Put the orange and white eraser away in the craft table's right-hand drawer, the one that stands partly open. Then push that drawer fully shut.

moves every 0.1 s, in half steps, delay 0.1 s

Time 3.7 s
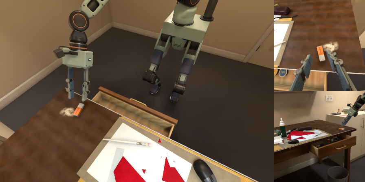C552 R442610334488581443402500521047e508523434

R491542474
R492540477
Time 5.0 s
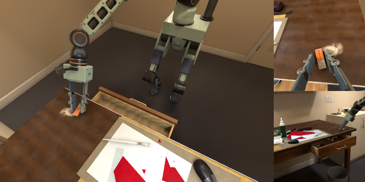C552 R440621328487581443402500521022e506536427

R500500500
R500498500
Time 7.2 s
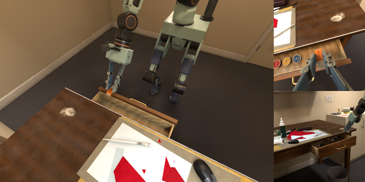C552 R475614351473581448411500546021e527496438

R487542480
R485556475
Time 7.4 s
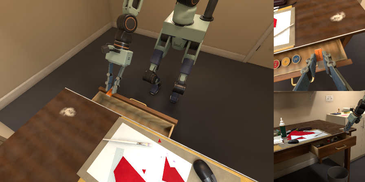C552 R474618349473581448411500546021e525500436

R483564472500502500500
R483564472
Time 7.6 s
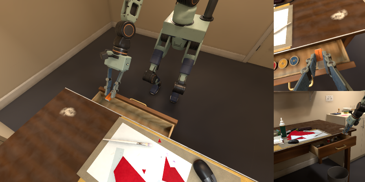C552 R473623347473581448411500546021e523503434

R486564471500500500500
R485564473
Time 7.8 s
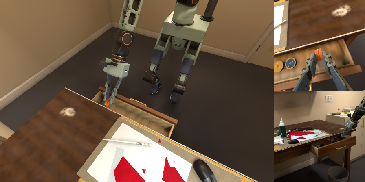C552 R470631343473581449412500547021e519512428

R487560475
R488556478
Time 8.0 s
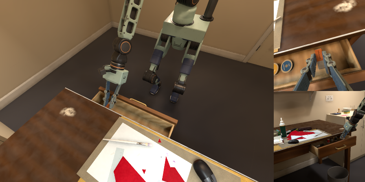C552 R469637340473582449411500546021e518515427

R492546483
R495532490
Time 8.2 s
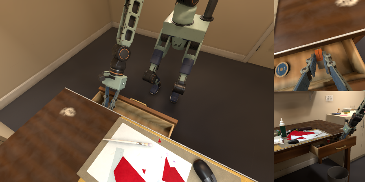C552 R468643338473582449411500546021e517521424

R497522495
R499518498
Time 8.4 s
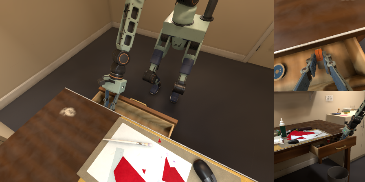C552 R467647336473581449411500546021e515525423

R500512500
hold
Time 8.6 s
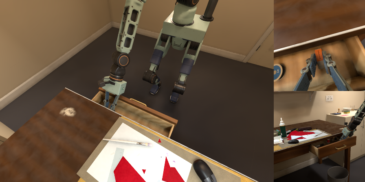C552 R467649336473581448411500546021e515527422

hold
hold
R500502500502500499514
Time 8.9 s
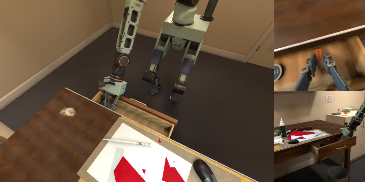C552 R467649336473581448411500546021e515527422

hold
R500502500500500500500
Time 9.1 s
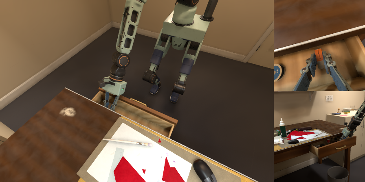C552 R467649336473582449411500546024e515527422

hold
hold
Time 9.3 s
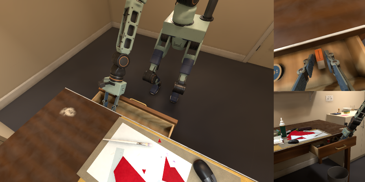C552 R467649336473581449411500546035e515527422

R500500500
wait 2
R503486505
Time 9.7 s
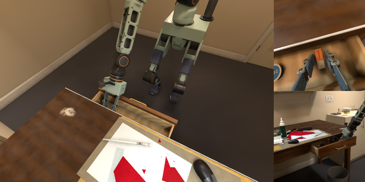C552 R467649336473581449411500546035e515527422

R505470510
R508448515
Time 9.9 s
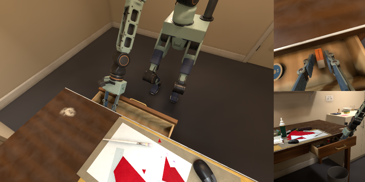C552 R467647337473581448411500546035e515526422

R512434522
R516420530
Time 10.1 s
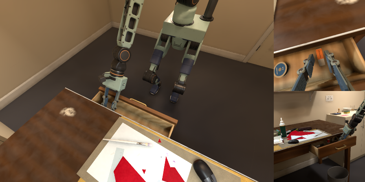C552 R469639340473581448411500546035e517517426

R520416539
R526434552
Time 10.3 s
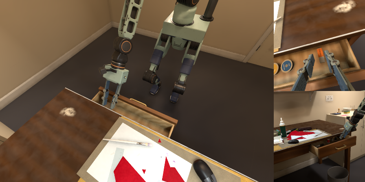C552 R471630344473581448412500547035e520509430

R534456567498500499500
R543480580498500501500
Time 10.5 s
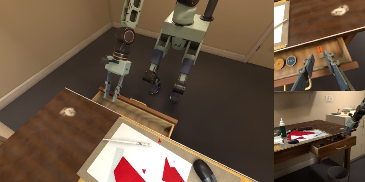C552 R475625351472581448412500547035e522502437

R545496587496500501500
R542518577496500501500e469492570
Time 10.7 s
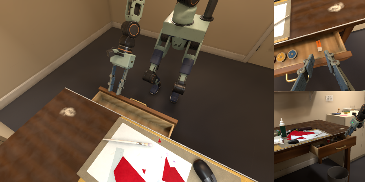C552 R480624360472580447412500547035e521498445

R533536564e459514553
R523562536498498501500e446542526
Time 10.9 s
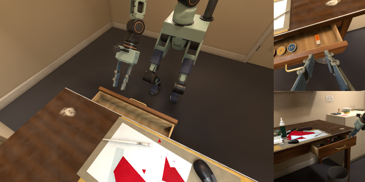C552 R483628367471579446412500547035e516499451

R511582518496498501500e438566505
R505586506496500501500e442576493
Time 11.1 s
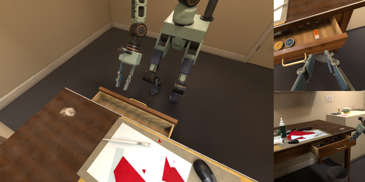C552 R484634369471578445412500547035e513502452

R499574498
R492552483498500501500
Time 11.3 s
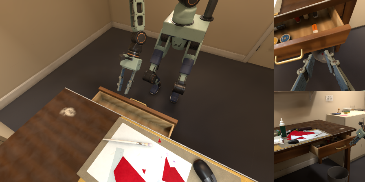C552 R485645369470577444412500547035e505514450

R484530470
R481512465
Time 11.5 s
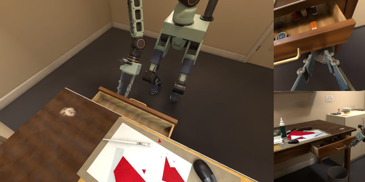C552 R483649366470577443412500547035e503518448

R481504465500500500500
R480500463497500503500
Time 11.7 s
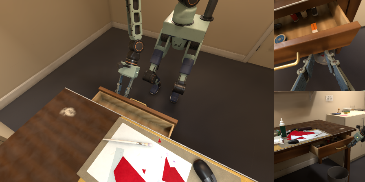C552 R481649363470577443411500546035e503519447

R477502458493500504500
R469502443488502507500
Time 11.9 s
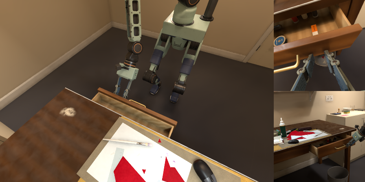C552 R479649359469575442411500546035e503520445

R465504435485502508500
R464504431483500509500
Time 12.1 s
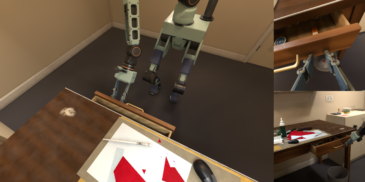C552 R476650353467572438412500547035e502524443

R464504433483500508500e478562498
R465502435486500506500
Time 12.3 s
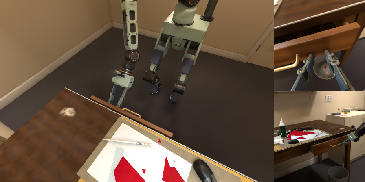C552 R472650345465567434411500546035e500530442

R466502438488500507500
R469502443
